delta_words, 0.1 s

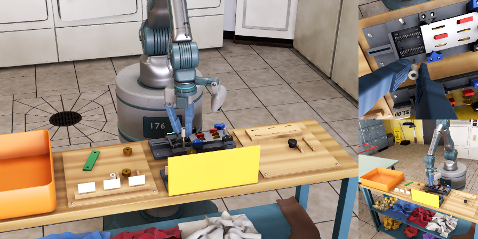R 22 839 1441, 3 100 -1, 96 -3 -27, 15. Base. Camera 1725, 0 48 87, 100 0 0

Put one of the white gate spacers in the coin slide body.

R down 6 close 6 B500500500
